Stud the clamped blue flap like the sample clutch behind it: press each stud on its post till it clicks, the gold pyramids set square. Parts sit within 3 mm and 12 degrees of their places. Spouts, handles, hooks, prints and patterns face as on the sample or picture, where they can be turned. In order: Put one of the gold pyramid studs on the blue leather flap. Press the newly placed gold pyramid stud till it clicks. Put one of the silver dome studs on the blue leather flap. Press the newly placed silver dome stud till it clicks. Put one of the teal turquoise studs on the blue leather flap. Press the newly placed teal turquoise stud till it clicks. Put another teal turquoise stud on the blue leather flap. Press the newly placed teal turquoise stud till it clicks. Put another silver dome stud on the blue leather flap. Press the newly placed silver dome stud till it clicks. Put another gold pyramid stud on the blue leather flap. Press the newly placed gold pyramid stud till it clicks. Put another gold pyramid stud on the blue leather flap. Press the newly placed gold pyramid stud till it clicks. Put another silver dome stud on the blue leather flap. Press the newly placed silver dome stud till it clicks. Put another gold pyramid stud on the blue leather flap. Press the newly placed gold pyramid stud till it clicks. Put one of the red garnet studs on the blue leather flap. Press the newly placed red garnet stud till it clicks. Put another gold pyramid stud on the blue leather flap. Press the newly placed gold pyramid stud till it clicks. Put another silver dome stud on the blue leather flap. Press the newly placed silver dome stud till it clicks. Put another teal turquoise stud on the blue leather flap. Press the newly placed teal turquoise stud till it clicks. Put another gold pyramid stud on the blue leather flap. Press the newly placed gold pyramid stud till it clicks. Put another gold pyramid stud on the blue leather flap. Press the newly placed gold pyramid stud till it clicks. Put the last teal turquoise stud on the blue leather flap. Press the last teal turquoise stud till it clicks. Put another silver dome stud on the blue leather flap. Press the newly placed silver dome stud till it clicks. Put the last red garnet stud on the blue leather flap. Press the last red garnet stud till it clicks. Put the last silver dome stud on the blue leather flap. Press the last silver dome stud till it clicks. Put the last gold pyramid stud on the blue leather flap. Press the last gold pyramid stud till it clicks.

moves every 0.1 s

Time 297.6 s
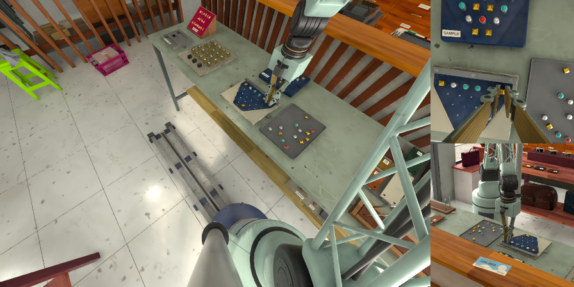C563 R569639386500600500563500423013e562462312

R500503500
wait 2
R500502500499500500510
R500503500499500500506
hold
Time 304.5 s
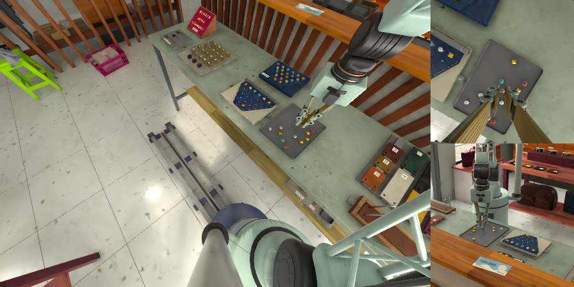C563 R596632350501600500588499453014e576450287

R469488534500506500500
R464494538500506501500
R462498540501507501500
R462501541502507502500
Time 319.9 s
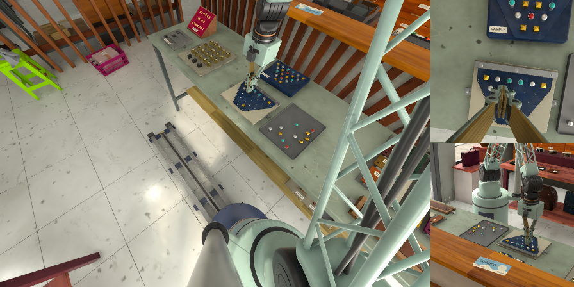C563 R544637404500600500563500423000e548468321

R500509500
R500511500
R500515500
R500519500
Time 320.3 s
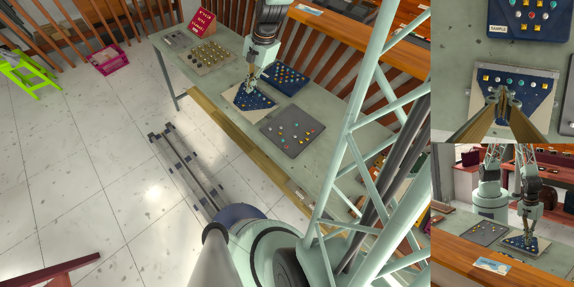C563 R544638405500600500563500423000e548469322

R500521500
R500522500
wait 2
R500506500
R501492499500500500516
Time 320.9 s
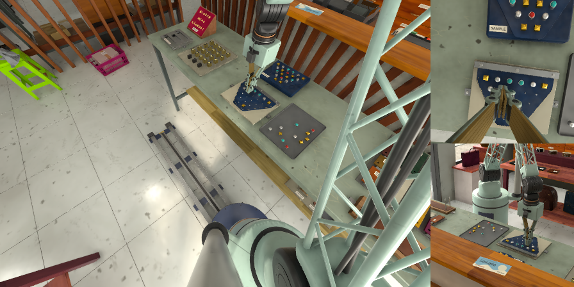C563 R544637404500600500563500423000e548469321

R507484494500500500500
R515481487
R525487480
R531491473
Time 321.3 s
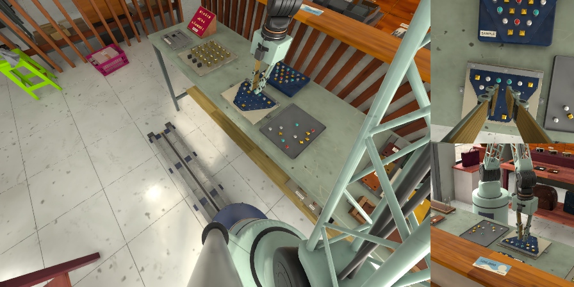C563 R552631397500600501563500423022e551464315

R536495469
R537498468
R538499468
R538499468
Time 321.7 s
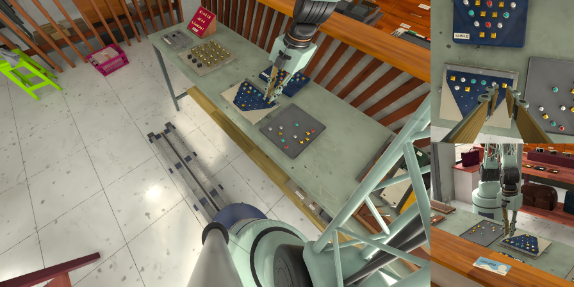C563 R569630384499600501563502423022e560458306

R538500468
R538500468
R538500468
R538500468
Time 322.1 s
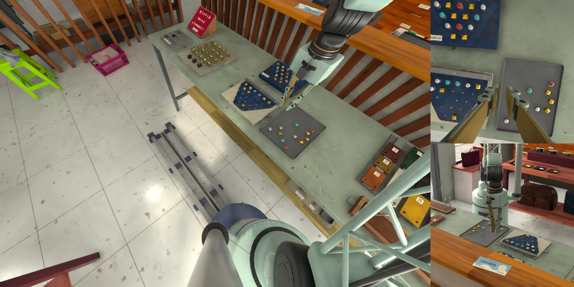C563 R586630370499600501563502423022e569454298

R538500468
R538500468
R539501467
R538503468
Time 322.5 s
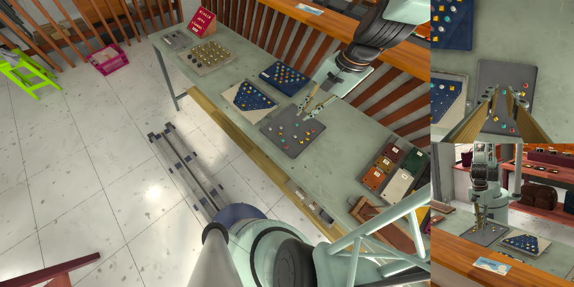C563 R601630357499600501563502423022e578451290

R534504471
R529507475
R523510481
R517512487
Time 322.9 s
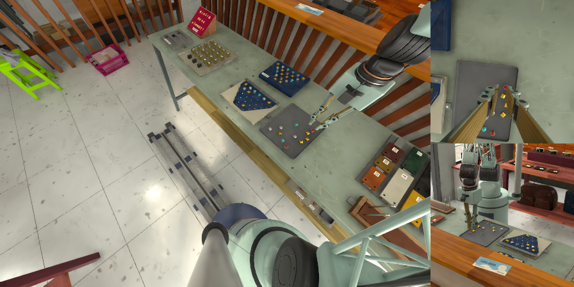C563 R614633347499600501563502423022e585451286

R509511493
R503509499
R500505501
hold
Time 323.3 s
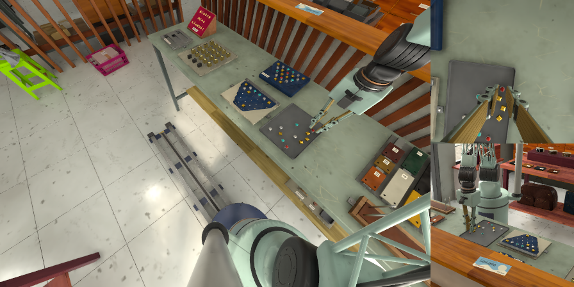C563 R616637345500600500563500423022e588453288

hold
hold
R500506500
R499511500
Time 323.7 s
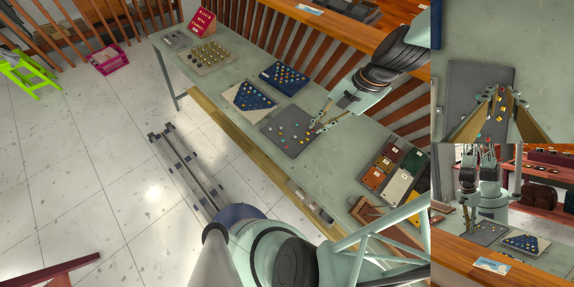C563 R616639345500600500563500423022e588453289

R500512501
R500508500
R500505500
R500504500
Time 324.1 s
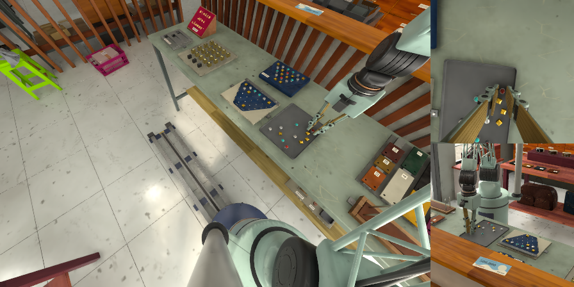C563 R616642345500600500563500423022e589455293

hold
hold
hold
R500500500500500500478
hold
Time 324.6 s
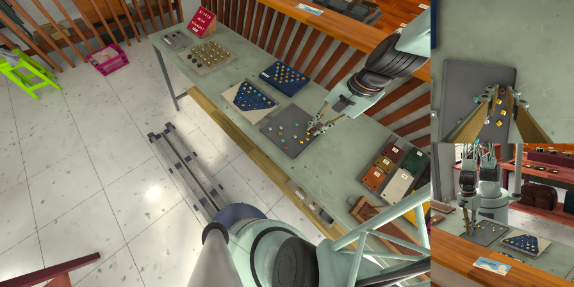C563 R616642345500600500563500423022e589455293

hold
hold
hold
hold
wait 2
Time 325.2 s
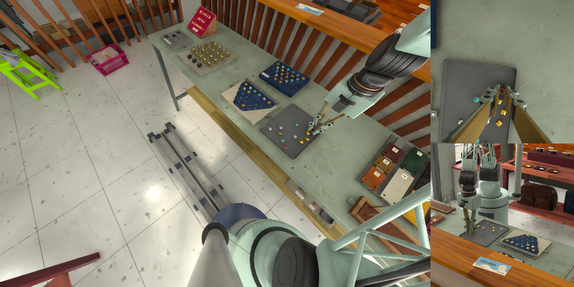C563 R616642345500600500563500423014e589455293

R500490500
R499480501
R492476505
R484479513
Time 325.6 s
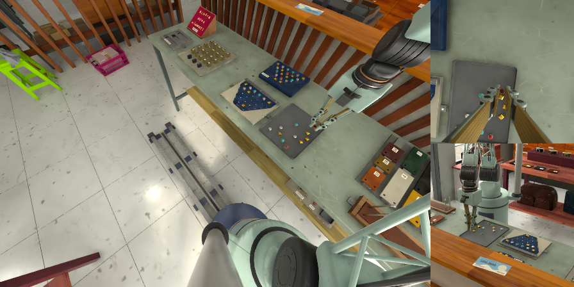C563 R613634347500600500563500423014e586452288

R475483521
R467487528
R462494532
R460498532
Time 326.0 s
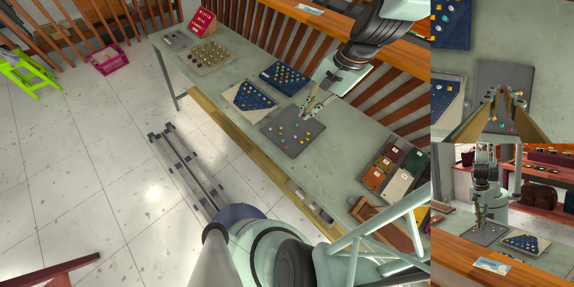C563 R601629357502600499563498423014e576451290

R460500533
R460500533
R460501533
R460501532
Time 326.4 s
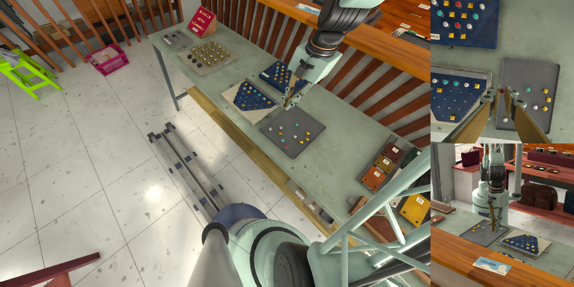C563 R581629372502600499563498423014e567454298

R460501533
R460501533
R460502533
R461503533
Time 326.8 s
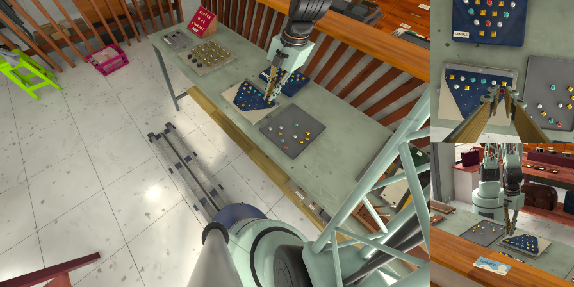C563 R566629385502600499563498423014e559458306

R465506530
R469507526
R476509519
R483511514
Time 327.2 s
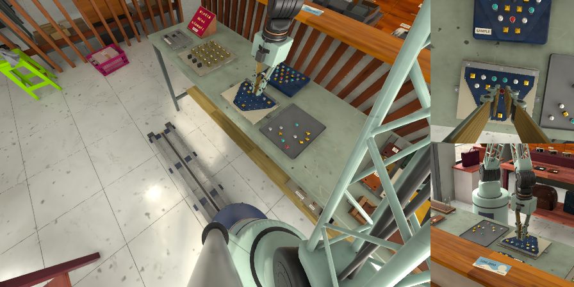C563 R551633396501600499563498423014e552463314

R492512507
R498510502
R501505500
R501502500
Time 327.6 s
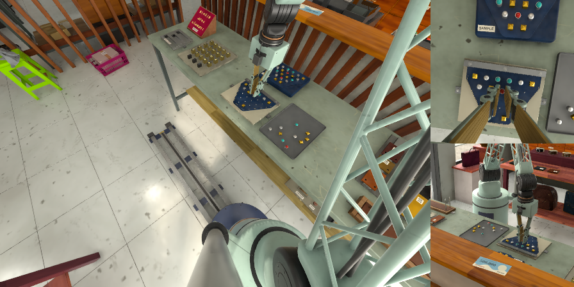C563 R550636398500600500564500423014e551465317

hold
hold
R500503500
R500505500
R500506500
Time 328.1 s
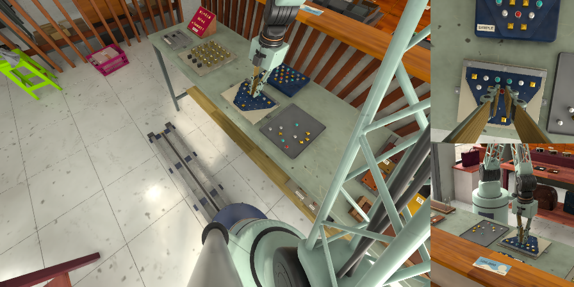C563 R550637398500600500563500423014e551466318

R500505500
R500506500
R500505500
R500503500
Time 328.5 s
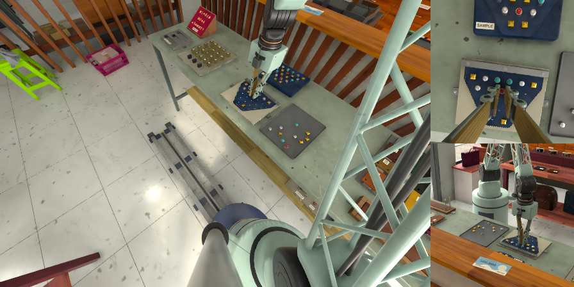C563 R550639398500600500563500423014e551467319

hold
hold
R500502500500500500510
R500502500500500500507
hold
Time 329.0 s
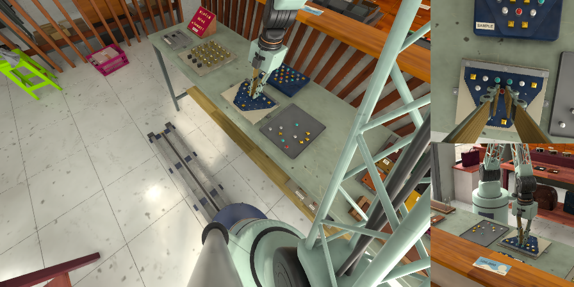C563 R550639398500600500563500423020e551467319

hold
hold
hold
R500497500
R500491500
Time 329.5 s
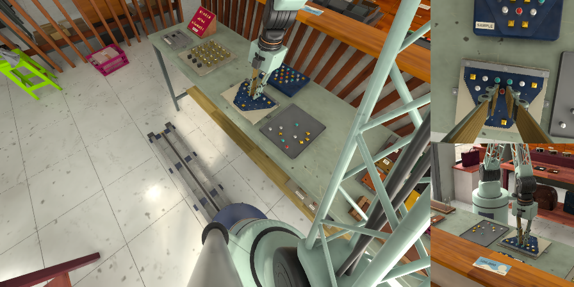C563 R550639397500600500563500423021e551467319

R500489500
R500494500
hold
R500500500500500500479
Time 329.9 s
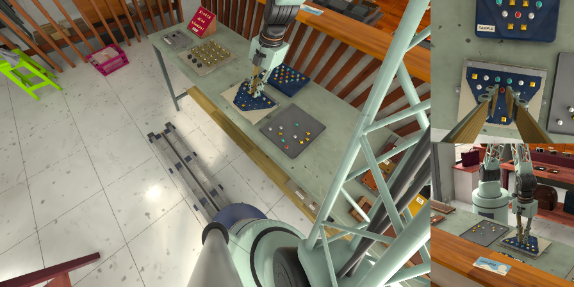C563 R550636398500600500563500423021e551465317

hold
hold
hold
hold
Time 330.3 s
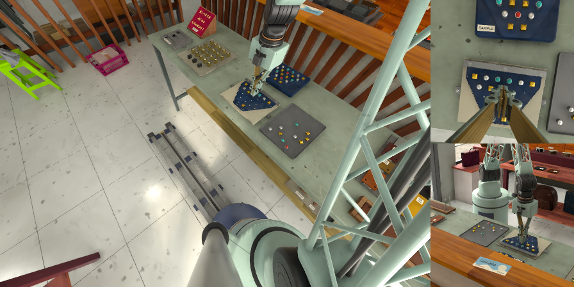C563 R550636398500600500563500423000e551465317

hold
R500501500
R500504500
R500508500
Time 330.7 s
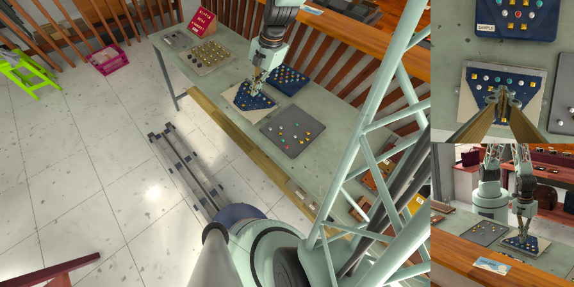C563 R550637398500600500563500423000e551466318

R500510500
R500513500
R500517500
R500521500
hold
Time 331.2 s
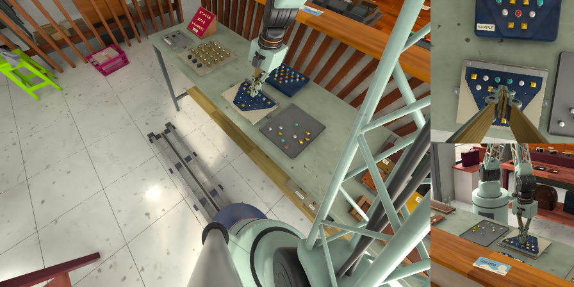C563 R550638398500600501563500423000e551466319

hold
R500506500
R501492499499500500516
R507484493500501500500
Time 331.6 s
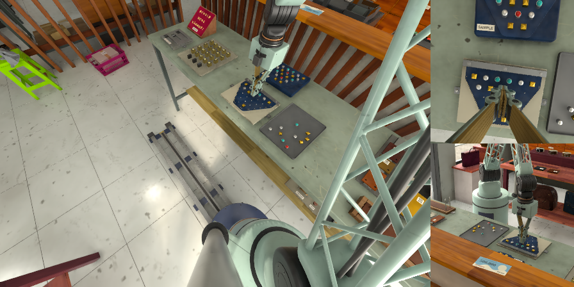C563 R550636397500600500563500423000e551465317

R514481486500502500500
R523486478500503500500
R529491472500503500500
R534494467500503500500
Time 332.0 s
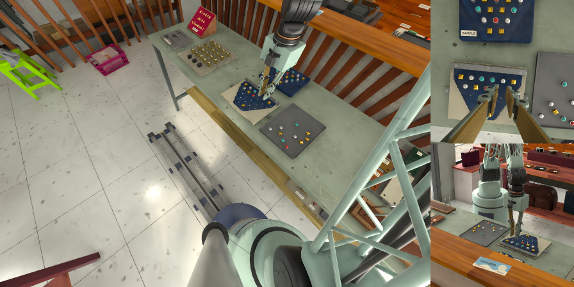C563 R561630387500600501560501420022e556459308

R535497466499503500500
R536500465499503499500
R537500465499503499500
R536499465498503499500
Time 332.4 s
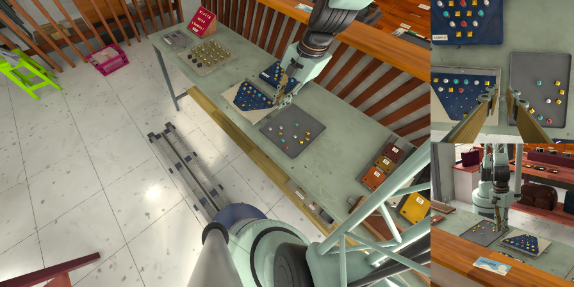C563 R577630372499600502556502417022e565454299

R536500466498503499500
R536500466498503498500
R537500465498503498500
R536501466499503499500
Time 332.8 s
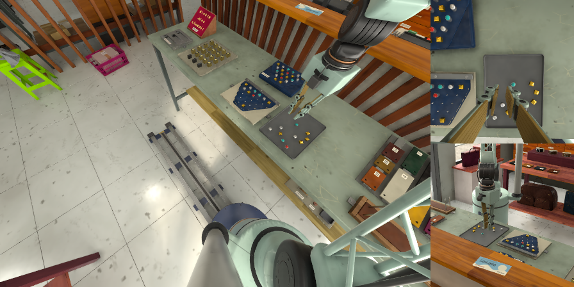C563 R593630357499600501552502415022e573451290

R536502466499503499500
R533505469498503498500
R528507473498503498500
R521510479498503498500
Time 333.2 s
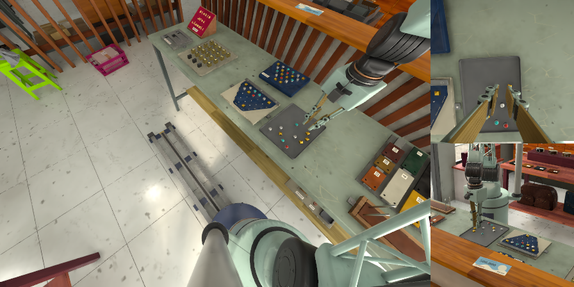C563 R607632344499600501548502412022e580449285

R515512485498503498500
R508511494
R503509498
R500506500
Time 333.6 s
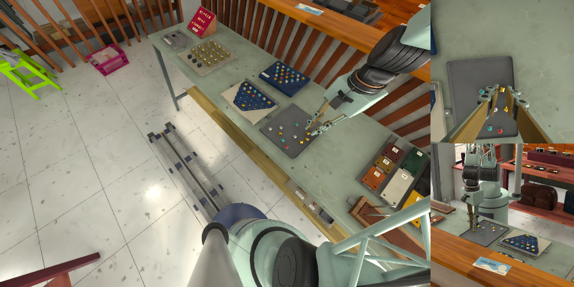C563 R610637341500600500546500411022e584451286

hold
hold
hold
R500505500
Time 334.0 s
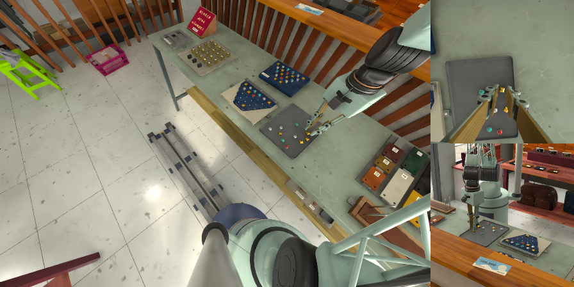C563 R610637342500600500547500412022e584451287

R499511500
R500512500
R500508500
R500505500
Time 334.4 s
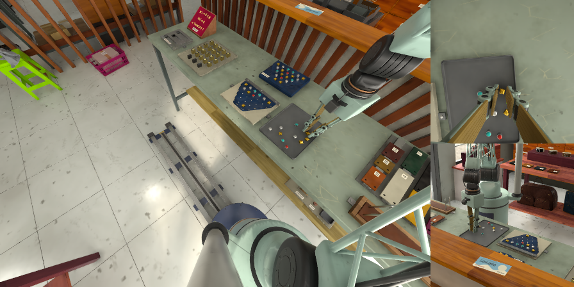C563 R609642341500600499547499412022e585453291

R500503500
R500501500
hold
R500500500500500500478
hold
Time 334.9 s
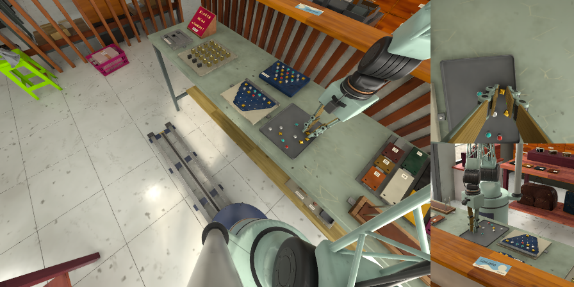C563 R609642341500600499547499412017e586453291

hold
hold
hold
hold
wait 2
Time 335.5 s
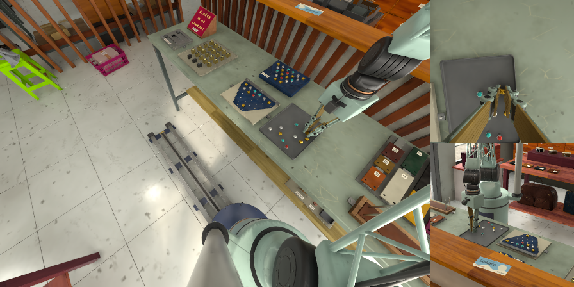C563 R609642341500600500547499412013e586453291

R500491500
R499481501
R493476506500499500500
R485479514500498500500
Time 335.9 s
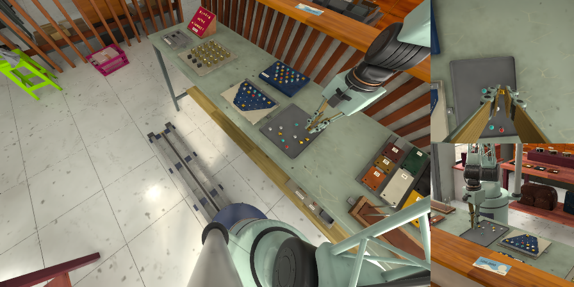C563 R607634343501600500547500412013e582450286

R476482523500497500500
R469487530500496501500
R464494534500496501500
R463498536501496502500
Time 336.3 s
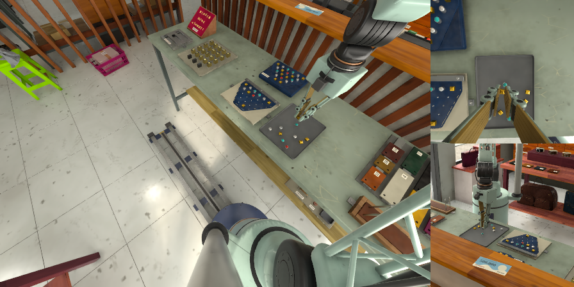C563 R594629356502600499552498415013e573450289

R462500536501497502500
R462501535501497502500
R462501536502496502500
R463501536502496502500
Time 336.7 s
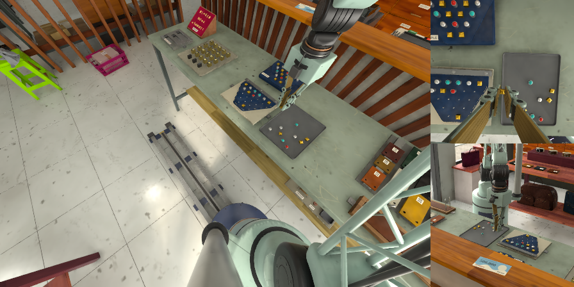C563 R577629372502600499557498418013e565453297

R463502536502497502500
R463503535501497502500
R466505532501496502500
R470507529502496502500
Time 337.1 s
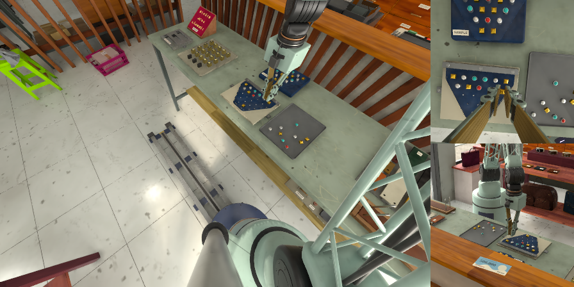C563 R561630386502600498561498421013e557458306

R477510521502497502500
R484511515502498502500
R493511508
R499510503501499501500
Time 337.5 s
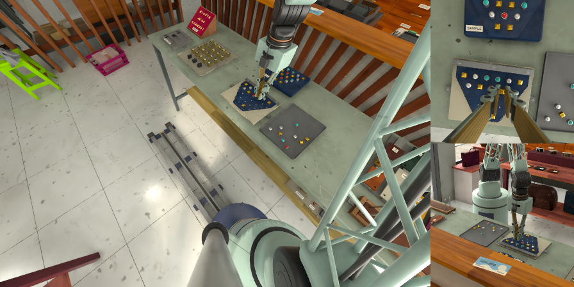C563 R555635391501600500563499423013e554462313

R501506500
hold
hold
hold
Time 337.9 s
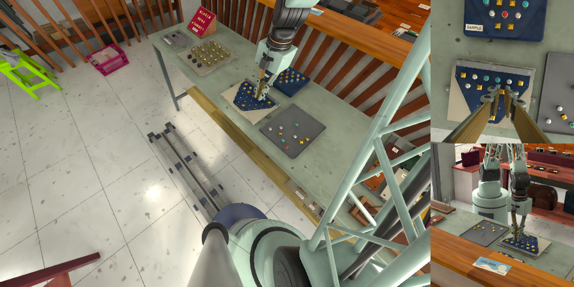C563 R556636391500600500564500423013e554462313

R500503500
R499506500
R499507500
R500506500
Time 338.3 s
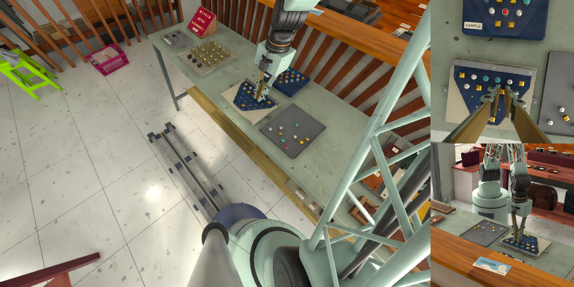C563 R555638391500600500564500423013e554463315

R500505500
R500505500
hold
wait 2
R500503500500500500510
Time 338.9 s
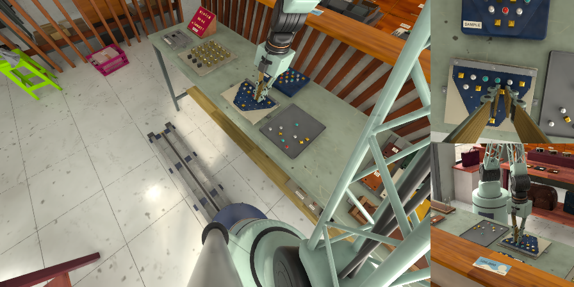C563 R555639391500600500564500423013e554464316

R500503500500500500506
hold
hold
R500498500
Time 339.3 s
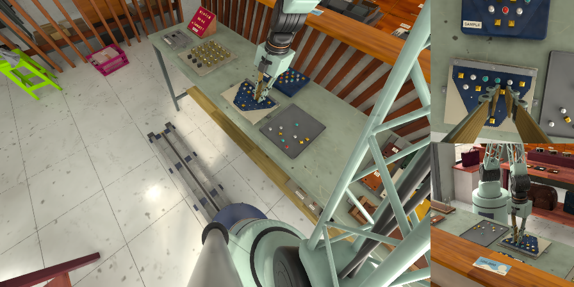C563 R555639391500600500564500423019e554464316

R500492500
R500490499
R499494499
R499499499
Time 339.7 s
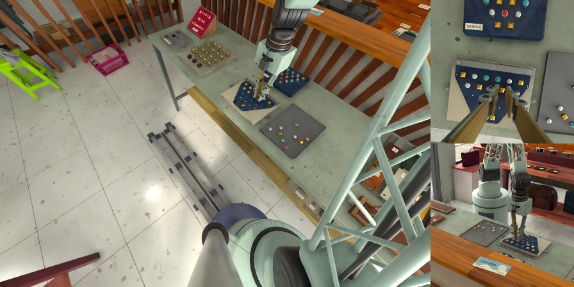C563 R555636391500600500564500423019e554463313

R499500500500500500481
R500499500
R500500500
hold
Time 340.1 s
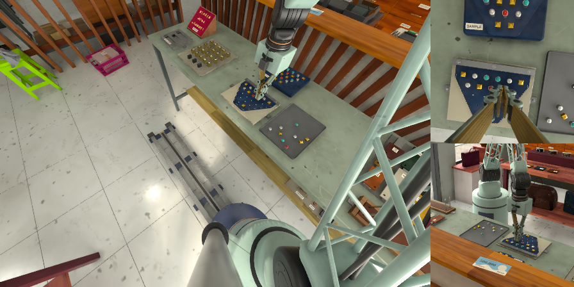C563 R555636391500600500564500423000e554463313

hold
hold
hold
R500504500
R500508500
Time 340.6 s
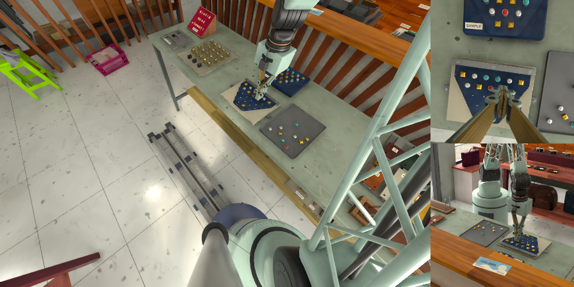C563 R555637391500600500564500423000e554463314

R500511500
R500512500
R500516500
R500520500
R500521500
hold
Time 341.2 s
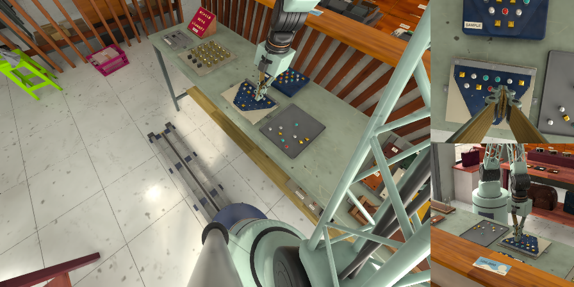C563 R555638391500600501564500423000e554464315

hold
R500505500
R501491499499500500516
R506483491500495500500
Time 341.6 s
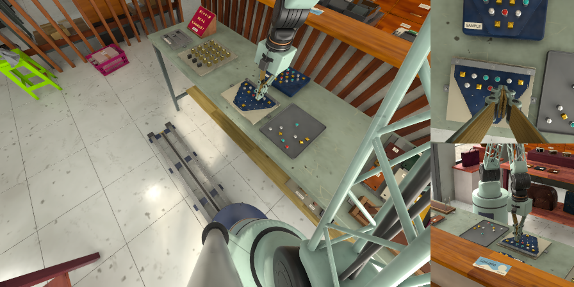C563 R556635390500600500564500423000e554463313

R512482482500489500500
R520487471500485500500
R525492463500484500500
R529494456500483500500
